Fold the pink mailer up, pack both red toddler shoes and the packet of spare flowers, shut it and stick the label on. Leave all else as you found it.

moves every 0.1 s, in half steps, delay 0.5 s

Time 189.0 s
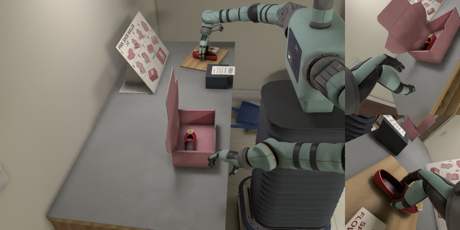C540 R524725646500600500455500411048t513509605i518570605m504568605e590662630 L520699415478597513584526452050t513492604i517429606m504429605e607632365

Ri500495500
Rt500505499i500498499m500497499
Rt501513499i500495499m500495499
Rt501519497i500492498m501493498
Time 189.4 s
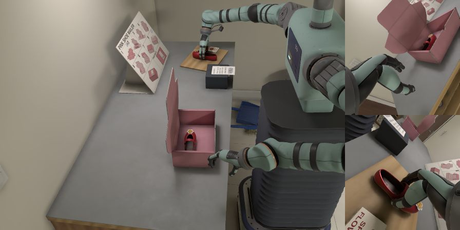C540 R524725646500600500455500411042t513510605i518564605m504565606e590662630 L520699415478597513584526452050t513492604i517429606m504429605e607632365

R502496500i499491499
Rt501518497i499489498m500493498
hold
hold
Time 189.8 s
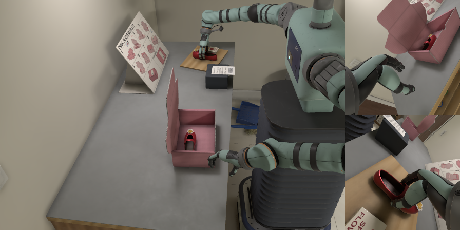C540 R524725646500600500455500411041t513510604i518563605m503565605e590662630 L520699415478597513584526452050t513492604i517429606m504429605e607632365

R501468496
R500438488500502500500
R500424467500506502500
R497420444500510502500
R495422432500512500500
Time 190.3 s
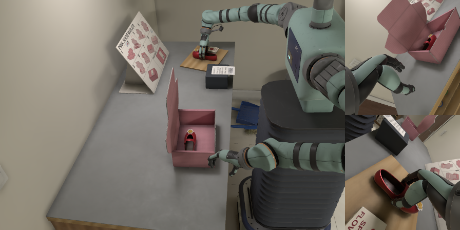C540 R524725646500600500455500411039t513512604i517563605m503564605e590662630 L520699415478597513584526452050t513492604i517429606m504429605e607632365

R495430425498514500500
R493454415498518502500
R493482403498520502500
R492492396498520500500
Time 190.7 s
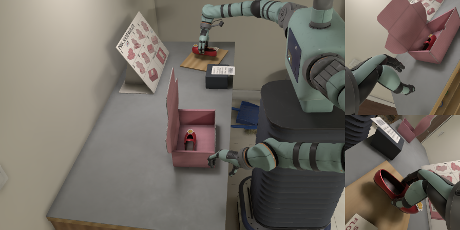C540 R524715643500600500453500412039t513512604i517562605m503564605e595655633 L520699415478597513584526452050t513492604i517429606m504429605e607632365

R492494396498520500500
R492496396498520502500
R490494396498520502500
R490494396498520502500
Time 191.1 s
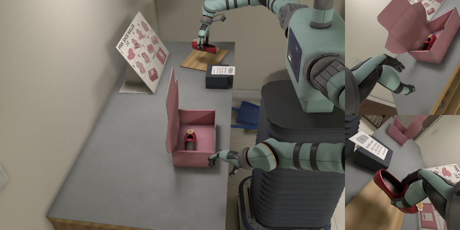C540 R522701626500600501443501418039t513512604i517562605m503564605e604644636 L520699415478597513584526452050t513492604i517429606m504429605e607632365

R490494396498520502500
R490494396498520502500
R492494396498520502500t500517497i500489498m501493499
R492494396498520502500
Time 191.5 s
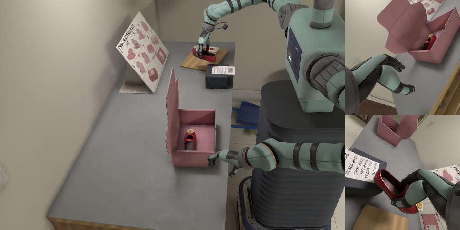C540 R520701601501600501429501429039t513512604i517562605m503564605e602640636 L520699415478597513584526452050t513492604i517429606m504429605e607632365

R492494398500520502500
R492494398500520500500
R492492398498522500500
R492494398498522502500
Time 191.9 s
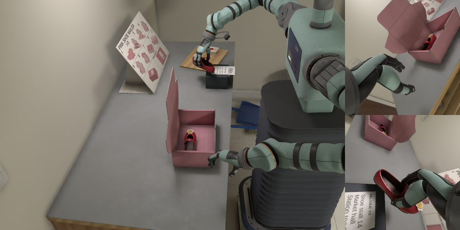C540 R517700578501600501419501441039t513512604i517562605m503564605e593647634 L520699415478597513584526452050t513492604i517429606m504429605e607632365

R492496398500520502500
R492494398500520500500
R494494399500520500500
R494494399500520502500
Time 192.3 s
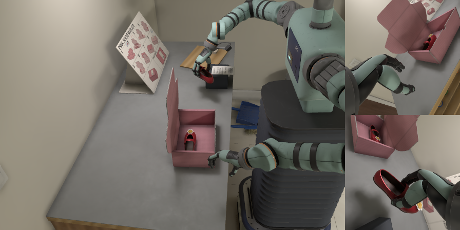C540 R515700558500600501412501453039t512512604i518562605m504564605e580656628 L520699415478597513584526452050t513492604i517429606m504429605e607632365

R492496400500520502500
R492496400500520500500
R494494401498520500500
R493496403498520502500
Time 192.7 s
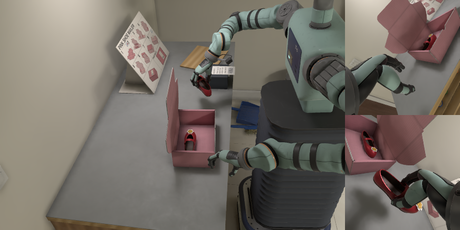C540 R513699532500600500405501469039t512512604i518562605m504564605e556666607 L520699415478597513584526452050t513492604i517429606m504429605e607632365

R493500403500520502500
R494504401500520500500
R493508403498520500500
R491510402498520502500
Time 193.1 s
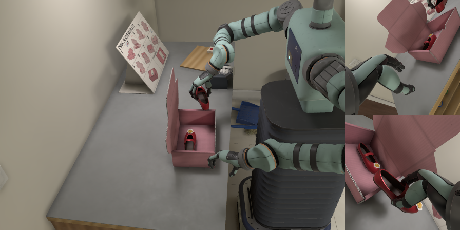C540 R510699512500600501402500483039t512512604i518562605m504564605e545668589 L520699415478597513584526452050t513492604i517429606m504429605e607632365

R492508411498518502500
R497504446498512502500
hold
hold
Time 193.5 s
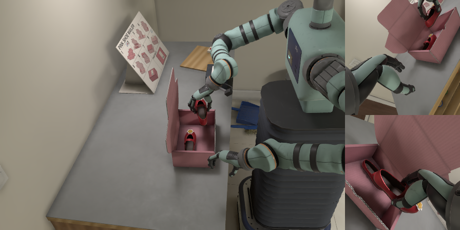C540 R508700487500600501400500500039t512512604i518562605m504564605e539667557 L520699415478597513584526452050t513492604i517429606m504429605e607632365

hold
hold
hold
R513540498t502517498
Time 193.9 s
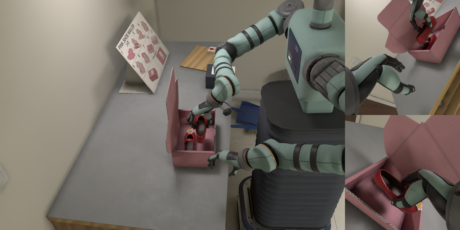C540 R507702470500600501401500512039t512512604i518562605m504564605e540666542 L520699414478597513584526452050t513492604i517429606m504429605e607632365

R521582498
R516586501
R507574504
R504556503
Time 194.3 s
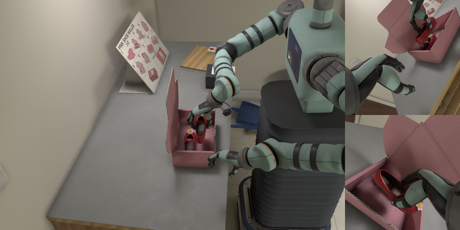C540 R506702471500600500401500511039t512512604i518562605m504564605e540666543 L520699415478597513584526452050t513492604i517429606m504429605e607632365

R502538500e501498496
R502518500e495490497
hold
hold
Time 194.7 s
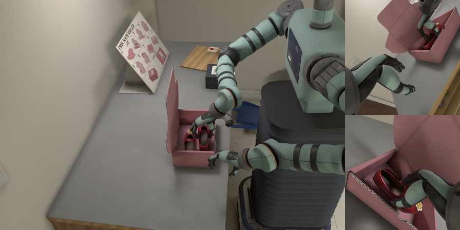C540 R509719471500600500401500512039t513512605i518562605m504564605e544674542 L520699415478597513584526452050t513492604i517429606m504429605e607632365

hold
hold
R504496503
R503496505
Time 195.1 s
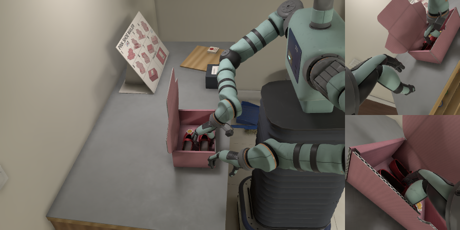C540 R509726470500600500401500511039t513512605i518562605m504564605e544673542 L520699415478597513584526452050t513492604i517429606m504429605e607632365

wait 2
Rt500513498i500492499m500495499
Rt500505500i500497500m500498500
Rt500499500i500501500m500501500
Rt500499500i500501500m500501500
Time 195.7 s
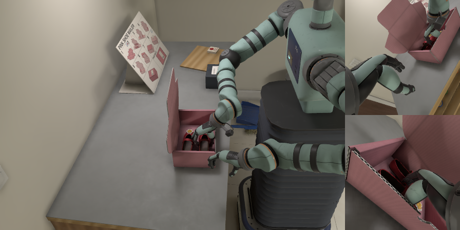C540 R509726471500600500401500511039t513512605i518562605m504564605e544674542 L520699415478597513584526452050t513492604i517429606m504429605e607632365

Rt500498500i500502500m500502500
Rt500498500i500502500m500503500
Rt500496500i500506500m500506500
hold
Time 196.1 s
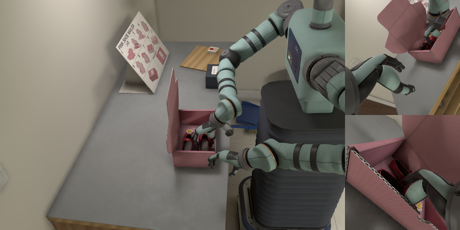C540 R509726471500600500401500511040t513511605i518563606m504564606e544674542 L520699415478597513584526452050t513492604i517429606m504429605e607632365

Rm500505499
Rt499498499m500502499
Rt499499499m500500499
Rt499500499m500499500
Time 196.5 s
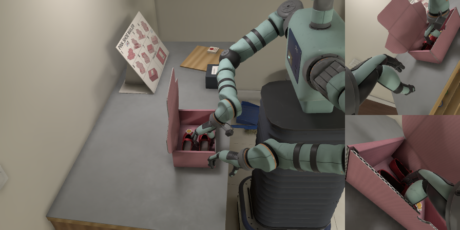C540 R509726471500600500401500511044t513509605i518565606m504567606e544674542 L520699415478597513584526452050t513492604i517429606m504429605e607632365

R502494500
R504484501
R504476503
R502482502
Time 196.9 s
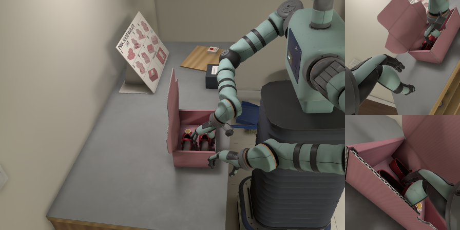C540 R509726471500600500401500511052t513506605i518570606m504571605e544674542 L520699415478597513584526452050t513492604i517429606m504429605e607632365

Rt500501500
Rt500502500
hold
R501490504t500499500i500503499m500503500
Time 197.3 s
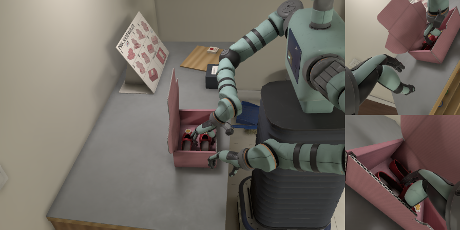C540 R509724471500600500401500511051t512506604i518570606m504570605e544673542 L520699415478597513584526452050t513492604i517429606m504429605e607632365

R504456511500498500500t500492500i500509499m500509500
R506422522500496500500t500487501i500514500m500514500
R498420549500490500500t500484499i500514500m500517500e477472554
R491434576500484500500m500512500e477472583
R490446590500486498500i500506499
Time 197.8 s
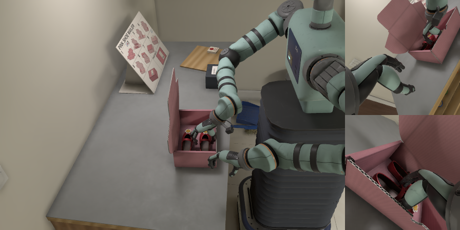C540 R509723471500600500401500511050t512507604i518570606m504570605e543673543 L520699415478597513584526452050t513492604i517429606m504429605e607632365

R495456595500490498500
R504474599
R515492605502504498500
R521498606502510498500
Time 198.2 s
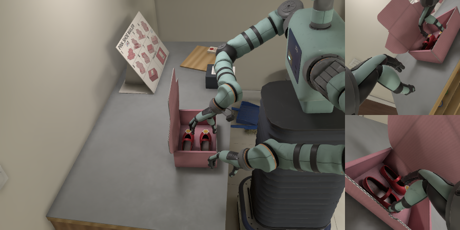C540 R509710476500600500400500507075t512496605i518583605m504583605e540669550 L520699415478597513584526452050t513492604i517429606m504429605e607632365

R521500606502510500500
R521502606500508498500
R521500608500508498500
R521500608502510498500
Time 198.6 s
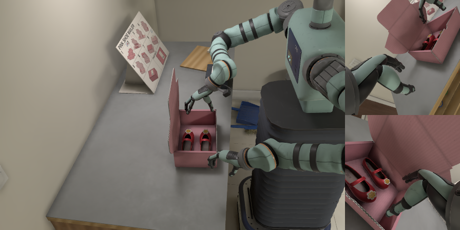C540 R508701500499600499400499500081t512490603i518588604m503590605e540666577 L520699415478597513584526452050t513492604i517429606m504429605e607632365

R521500606502510498500
R521500606500510498500
R521500606500510498500
R521500606502508500500
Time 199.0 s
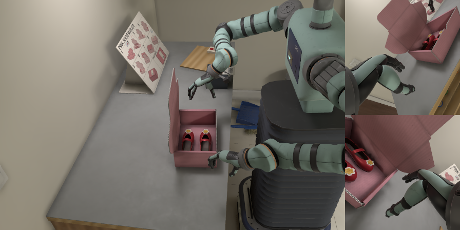C540 R512702520499600499400499506081t512490603i518588605m503590605e546665593 L520699415478597513584526452050t513492604i517429606m504429605e607632365

R521500606502508500500
R520500604500510500500
R520500604500510500500
R520500604500508500500
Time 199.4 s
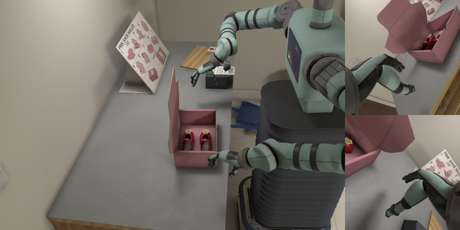C540 R516702543500600499401500513081t512490603i518588605m503590605e560662613 L520699415478597513584526452050t513492604i517429606m504429605e607632365

R520500604500508500500
R522498604502508498500
R522498604500510498500
R520498604500510500500
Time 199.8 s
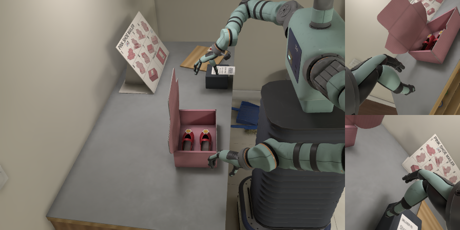C540 R521702567500600500402500519081t512490603i518588605m503590605e579652628 L520699415478597513584526452050t513492604i517429606m504429605e607632365

R520498604500508500500
R520498604500508500500
R520498604500510500500
R520500602500510500500
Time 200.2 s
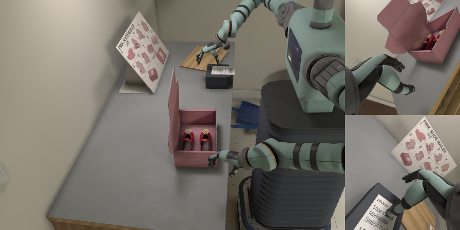C540 R526703593500600500403500526081t512490603i518588605m503590605e602632635 L520699415478597513584526452050t513492604i517429606m504429605e607632365

R520500602502508500500
R520498604502508500500
R522498604500510500500
R522498602500510500500
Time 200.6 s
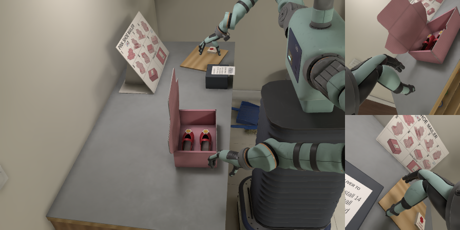C540 R529703613500600500405500532081t512490603i518588605m503590605e609620633 L520699415478597513584526452050t513492604i517429606m504429605e607632365

R519500600502508500500
R516510591502508500500
R513526576500506500500
R509558545502504500500
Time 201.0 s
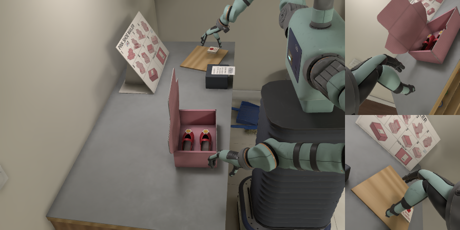C540 R534704639500600500408500539081t512490603i518588605m503590605e612612631 L520699415478597513584526452050t513492604i517429606m504429605e607632365

R505582515502502500500
R502556502
R500516498
hold
